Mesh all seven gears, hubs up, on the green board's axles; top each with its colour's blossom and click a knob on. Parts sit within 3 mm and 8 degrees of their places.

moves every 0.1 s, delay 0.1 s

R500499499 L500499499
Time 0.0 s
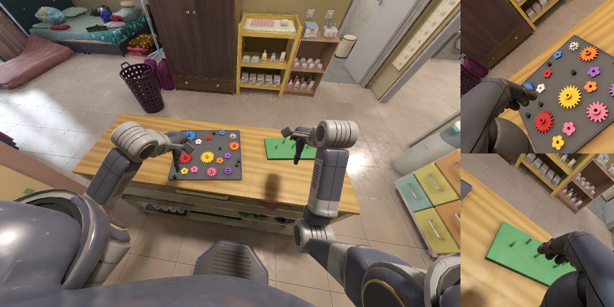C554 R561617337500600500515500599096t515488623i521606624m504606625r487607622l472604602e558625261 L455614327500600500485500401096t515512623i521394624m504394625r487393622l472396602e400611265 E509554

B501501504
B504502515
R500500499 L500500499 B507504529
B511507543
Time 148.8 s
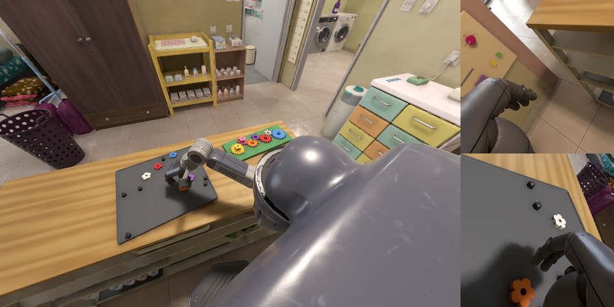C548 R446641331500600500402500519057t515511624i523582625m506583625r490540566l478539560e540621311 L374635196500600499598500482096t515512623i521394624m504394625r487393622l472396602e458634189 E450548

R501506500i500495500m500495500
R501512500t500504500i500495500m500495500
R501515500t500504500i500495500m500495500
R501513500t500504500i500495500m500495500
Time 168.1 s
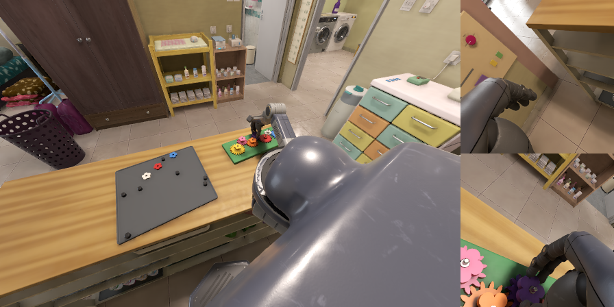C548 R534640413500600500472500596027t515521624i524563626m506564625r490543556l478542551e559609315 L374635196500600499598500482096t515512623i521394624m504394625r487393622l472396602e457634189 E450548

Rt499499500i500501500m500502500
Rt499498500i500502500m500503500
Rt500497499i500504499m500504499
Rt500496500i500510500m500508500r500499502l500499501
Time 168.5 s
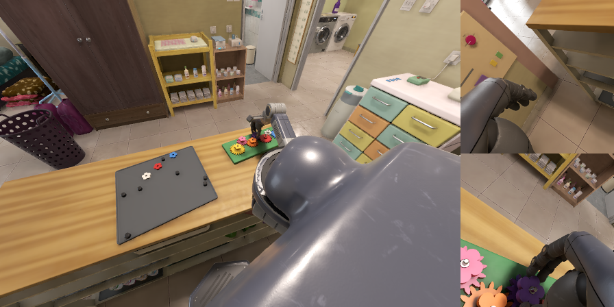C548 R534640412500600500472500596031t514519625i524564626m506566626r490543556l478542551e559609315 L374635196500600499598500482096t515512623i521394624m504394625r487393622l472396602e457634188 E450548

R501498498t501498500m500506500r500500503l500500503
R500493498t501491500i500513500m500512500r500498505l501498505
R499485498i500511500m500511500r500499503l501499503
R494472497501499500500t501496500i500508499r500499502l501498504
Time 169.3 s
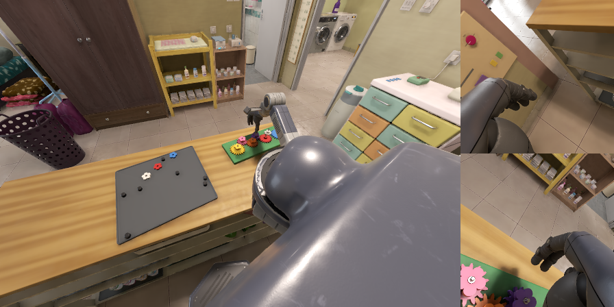C548 R527628410500600500468500595058t515510624i524583625m506583625r490540564l479539558e560606318 L374635196500600499598500482096t515512623i521394624m504394625r487393622l472396602e457634189 E450548

R450498478500493500500l500500501
R450499478500493500500r500501501
R451499479500493500500e488503506
R451499479500493500500e488501507
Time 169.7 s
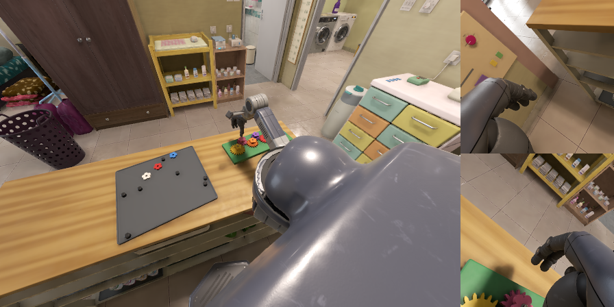C548 R505627401500600501459500591058t515510624i524583625m506583625r490540566l478539559e555609318 L374635196500600499598500482096t515512623i521394624m504394625r487393622l472396602e458634189 E450548

R451499479500493500500e485501508
R451499478499494501500e483501509
R451499478500494501500e482500510
R451499478500493500500e480498511
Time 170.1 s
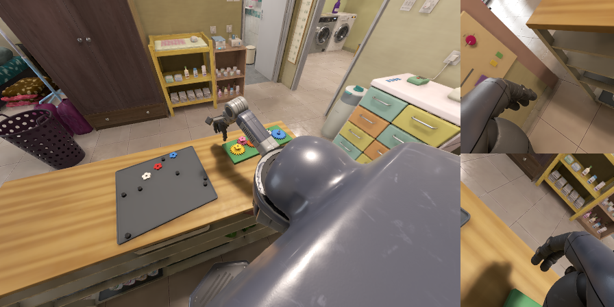C548 R484627392500600500450500586058t515510624i524583625m506583625r490540566l478539560e549610322 L374635196500600499598500482096t515512623i521394624m504394625r487393622l472396602e458634189 E450548

R451499478500493500500e478497512
R451499479500493500500e477496512
R451499479500493501500e475495512
R451499479500493501500e473494511
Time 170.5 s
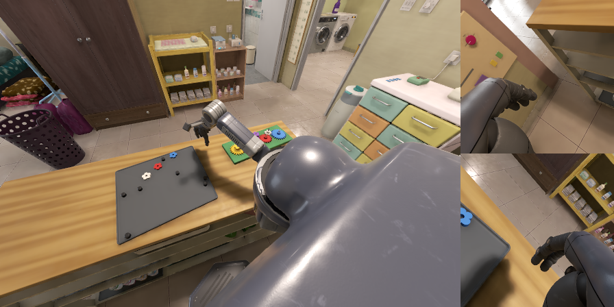C548 R462627382500600500441500581058t515510624i524583625m506583625r490540566l478539560e539609327 L374635196500600499598500482096t515512623i521394624m504394625r487393622l472396602e458634189 E450548

R451500479500493500500e471493511
R451499478500494500500e469492511
R451499478500494500500e468491509
R451499479501493501500e467490507
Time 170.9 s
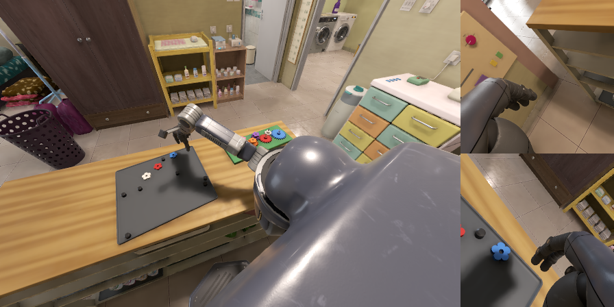C548 R443627375500600500434501575058t515510624i524583625m506583625r490540566l478539560e527605332 L374635196500600499598500482096t515512623i521394624m504394625r487393622l472396602e458634189 E450548

R451500479501493501500e466490505
R453504479500493500500e465491502
R455509480500493500500e467493499
R467522485500495501500e478501494
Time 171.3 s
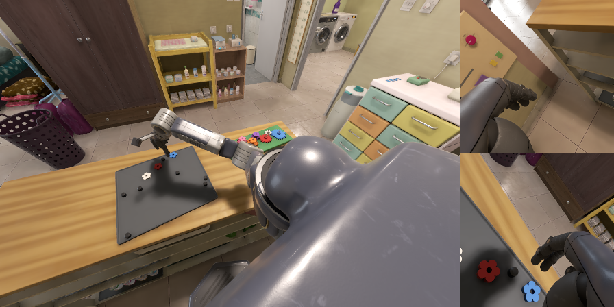C548 R419628364501600500426500567058t515510624i524583625m506583625r490540566l478539560e512601334 L375635196500600499598500482096t515512623i521394624m504394625r487393622l472396602e458634189 E450548

R482532491e490508491
R494530496
R499520499
R501509500
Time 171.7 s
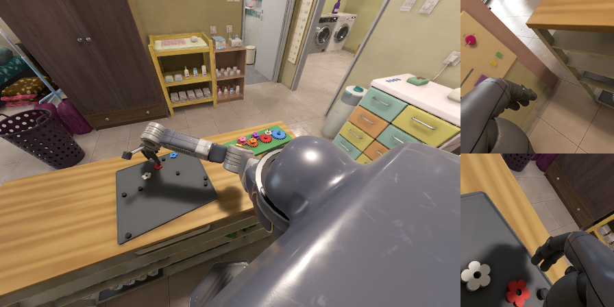C548 R409639360500600500423500563058t515510624i524583625m506583625r490540566l478539560e506603331 L375635196500600500598500482096t515512623i521394624m504394625r487393622l472396602e458634189 E450548

hold
hold
hold
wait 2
R502499500
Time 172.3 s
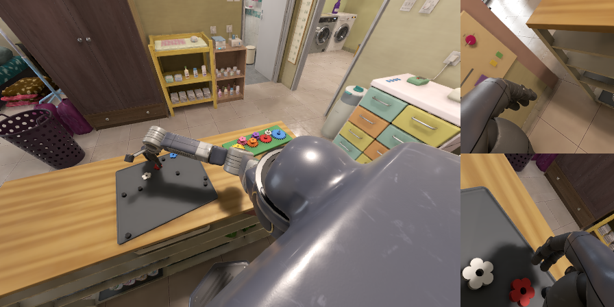C548 R409642360500600500423500564058t515510624i524583625m506583625r490540566l478539560e506604330 L375635196500600500598500482096t515512623i521394624m504394625r487393622l472396602e458634189 E450548

hold
hold
hold
R501503499t500505500i500494500m500495500
R501507499
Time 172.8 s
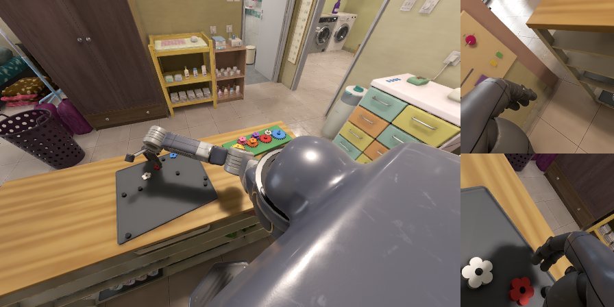C548 R409642360500600500423500564058t515510624i524583625m506583625r490540566l478539560e506604330 L375635195500600499598500482096t515512623i521394624m504394625r487393622l472396602e458634189 E450548

R500512500t500505500m500495500
R500515500t500504500i500495500m500495500
R501513499500499500500t500504500i500496500m500495500
R501508499t500504500i500496500m500495500
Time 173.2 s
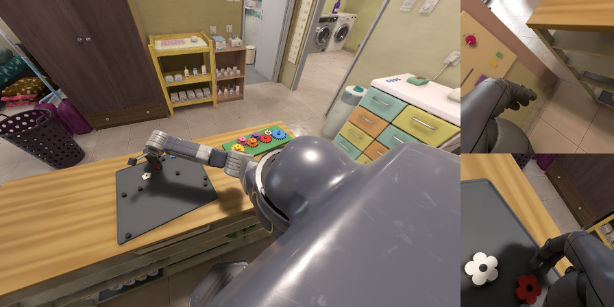C548 R409647360500600500423500563045t515516624i524576625m506576625r490540566l478539560e506606329 L375635195500600499598500482096t515512623i521394624m504394625r487393622l472396602e458634189 E450548

R501503500t500504500i500496500m500495500
Rt500504500i500496500m500495500
R501501499t500505500i500496500m500495500
Rt500505500i500496500m500495500
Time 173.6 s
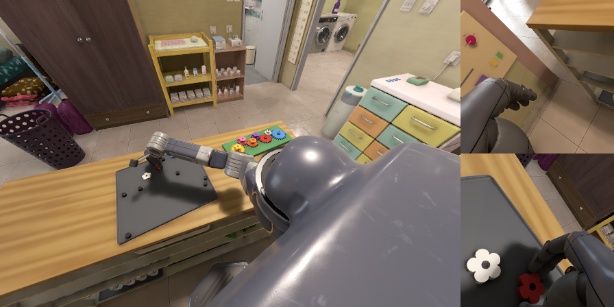C548 R409649361500600500422500563037t515519625i524571625m506570625r490540566l478539560e506606329 L375635196500600500598500482096t515512623i521394624m504394625r487393622l472396602e458634189 E450548

Rt500506500i500496500m500495500
Rt500506500i500496501m500495500
Rt500507500i500496501m500494500
Rt500503499i500495500m500499499
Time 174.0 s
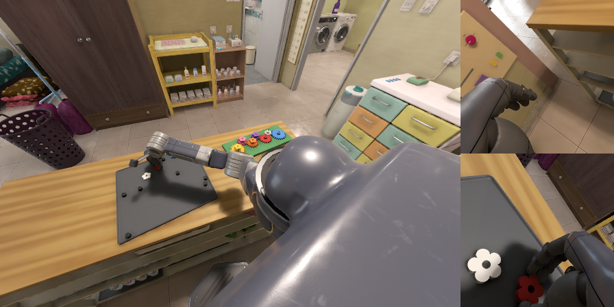C548 R409649360500600500422500563031t515520625i524567626m506565626r490540566l478539560e506606329 L374635196500600500598500482096t515512623i521394624m504394625r487393622l472396602e458634189 E450548

Rt501508499i499498499m500498499
Rt501514497i499496498m500496498r500500498l501500498
Rt501519496i499494498m500493498r500500497
Ri499493498m500493497l501501497
R500500500m500493497r500500497
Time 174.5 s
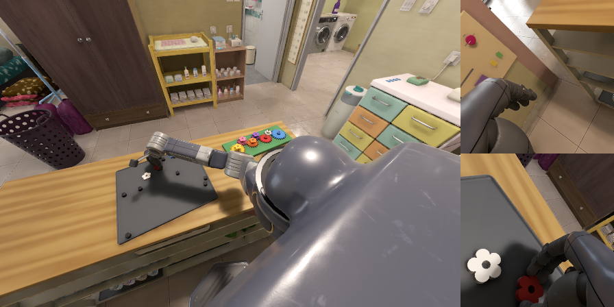C548 R409649360500600500422500563029t515521625i524565625m506564625r490540564l479539558e506606329 L375635196500600500598500482096t515512623i521394624m504394625r487393622l472396602e458634189 E450548

R500494500r500500497l501500497
R500485500t502518496l500500498
R501469500t502517496r500500497l500500498
R504457501500501500500m500492497l500500498e499484512
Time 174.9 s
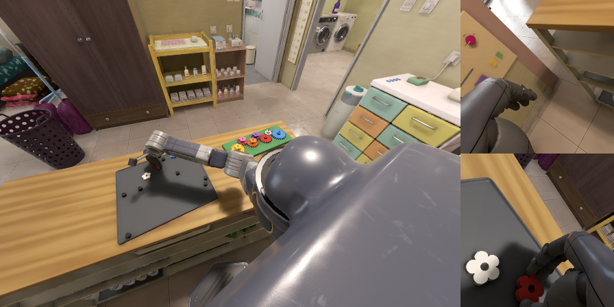C548 R409646360500600500422500563028t515522625i524565625m506564625r490540561l479540555e506606329 L375635196500600499598500482096t515512623i521394624m504394625r487393622l472396602e458634189 E450548

R515456504500503500500e507486513
R529463509500505500500i498492498r500501498l500501498e516493510
R542478514500507500500e527502504
R549492517500508500500e533509498
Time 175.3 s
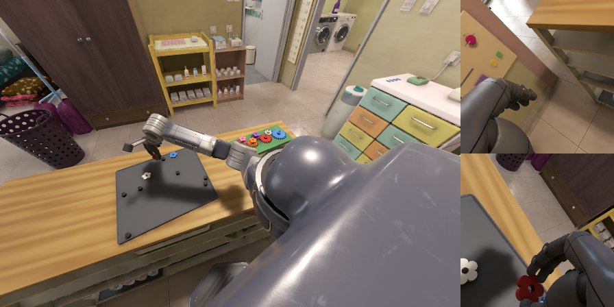C548 R415628363500600500425500566027t515522624i524565625m506564625r490540559l479540553e510601334 L375635195500600500598500482096t515512623i521394624m504394625r487393622l472396602e458634189 E450548

R552500518500509500500i499492498r500501498l500501499e535512494
R552500518500509500500e534512492
R552500517499509499500e532510491
R552500517500509499500t500516497r499502499e530509490
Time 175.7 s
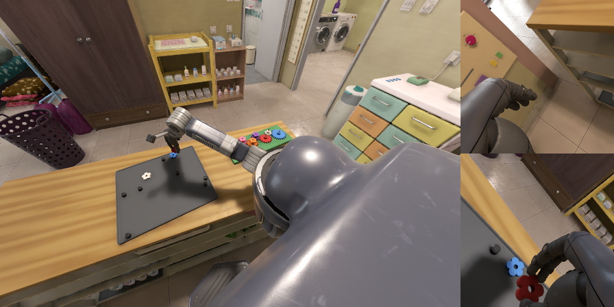C548 R437627370499600501434499575027t515522624i524565625m506564625r490542556l478541551e525606331 L375635195500600499598500482096t515512623i521394624m504394625r487393622l472396602e458634189 E450548

R552499517500509500500e529509488
R552499517500509500500e527508487
R552500517500509499500e525506487
R552500518500509499500e523505487
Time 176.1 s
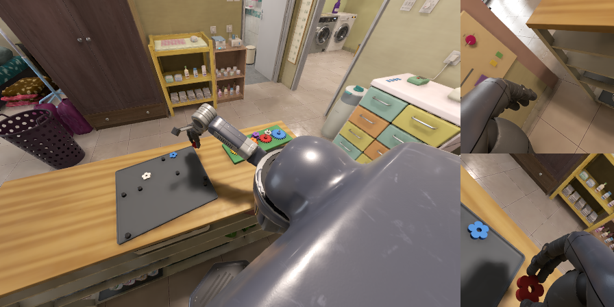C548 R459626378499600500445499584028t514522625i524565625m506564625r490543556l478542551e538610326 L375635196500600499598500482096t515512623i521394624m504394625r487393622l472396602e458634188 E450548

R552499518500509500500e521504486
R552499517500510500500e520503487
R552499517500510500500e519502488
R552499517500509499500t502517496e517501489
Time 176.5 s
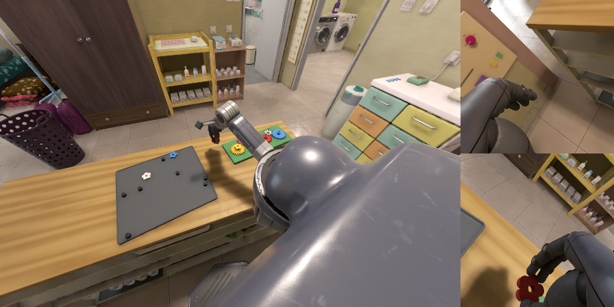C548 R482627386499600500458500591028t514522625i524565625m506564625r490543556l478542551e548612320 L374635196500600499598500482096t515512623i521394624m504394625r487393622l472396602e458634189 E450548

R552499517500509499500e515499490
R551500517500509500500e514498491
R551499518500509500500e514497493
R552499517500509500500e513496495
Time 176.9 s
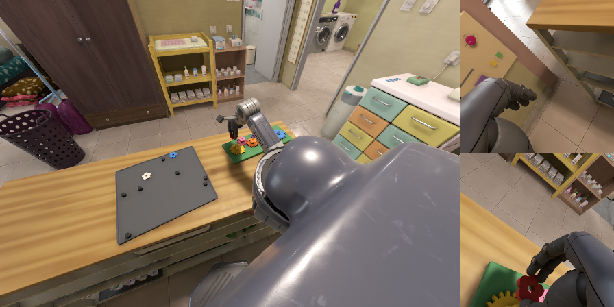C548 R505627394500600500471500596027t515522625i524565625m506564625r490543556l478542551e555612315 L374635196500600499598500482096t515512623i521394624m504394625r487393622l472396602e458634189 E450548

R552499517500509500500e512495496
R552499517501509499500e512494498
R552499517501509499500e511493499
R551501517500509500500e510492500
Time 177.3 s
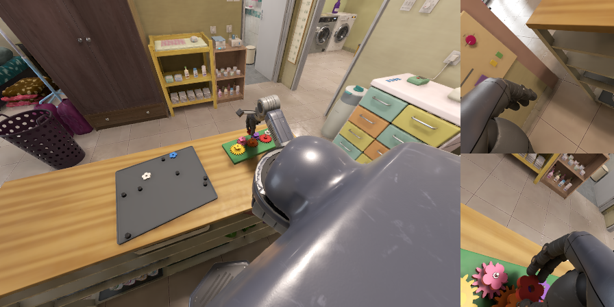C548 R528627402500600500484500599027t515522625i524565625m506564625r490543556l478542551e560610313 L374635196500600499598500482096t515512623i521394624m504394625r487393622l472396602e457634189 E450548

R546507515500508500500e507494500
R537515512500507499500e504498498
R522517506
R507515501501502500500
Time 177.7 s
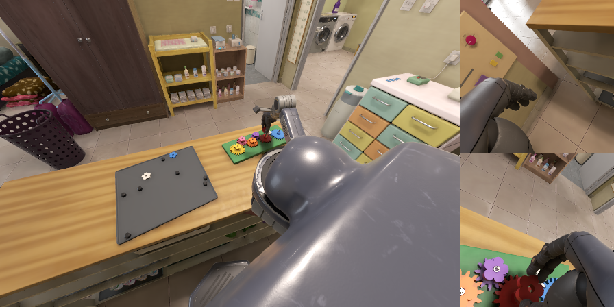C548 R547630409500600499496501600027t515522625i524565625m506564625r490543556l478542551e564608313 L374635196500600499598500482096t515512623i521394624m504394625r487393622l472396602e457634189 E450548

R500508499
hold
hold
hold
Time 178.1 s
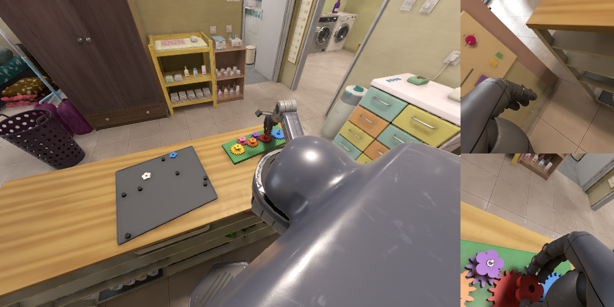C548 R549635410500600500498500600027t515522625i524565625m506564625r490543556l478542551e563609312 L374635196500600499598500482096t515512623i521394624m504394625r487393622l472396602e457634189 E450548

hold
R499499498
hold
R499499498
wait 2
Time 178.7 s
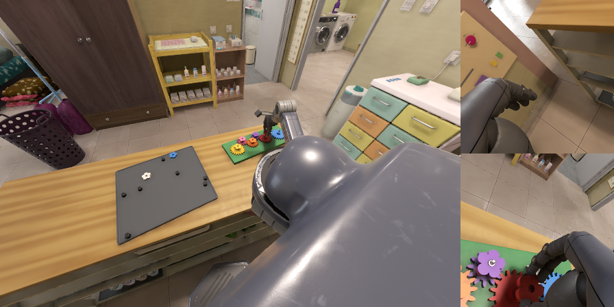C548 R549635410500600500498500600027t515522625i524565625m506564625r490543556l478542551e563609311 L374635196500600499598500482096t515512623i521394624m504394625r487393622l472396602e457634189 E450548

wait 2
R500501498
R499502498
R499503498
R500504499
